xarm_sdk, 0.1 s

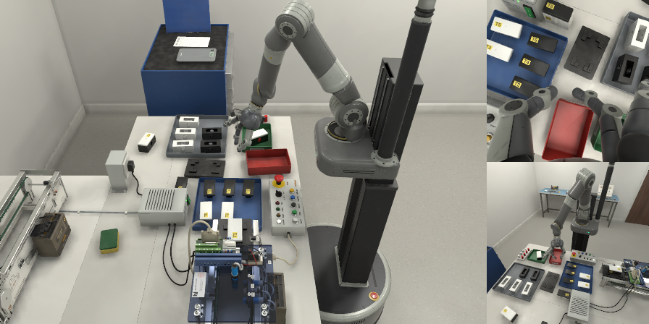R 478 -121 177, 38 16 -91, 37 -93 -1, 26, tips 0 -31 175, 30 124 157, 0 18 176, -30 124 158. Base. Camera 344 1308 1256, 6 -77 -64, -100 -8 0
arm.set_servo_cartesian([478.0, -121.2, 176.6, -179.6, -24.4, 21.5])
arm.set_gripper_position(146)
arm.move_thumb(0.0, -31.3, 175.3)
arm.move_index(30.3, 124.3, 157.4)
arm.move_middle(0.0, 18.2, 176.3)
arm.move_ring(-30.3, 123.9, 157.7)
base.move(0.0, 0.0, 0.0)

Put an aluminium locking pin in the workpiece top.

arm.set_servo_cartesian([469.0, -174.8, 169.7, -180.1, -27.0, 13.3])
arm.set_gripper_position(158)
arm.move_thumb(0.0, -27.1, 176.1)
arm.move_index(30.3, 124.2, 156.6)
arm.move_middle(0.0, 24.3, 178.2)
arm.move_ring(-30.3, 125.7, 156.8)
base.move(0.1, 0.0, 0.0)
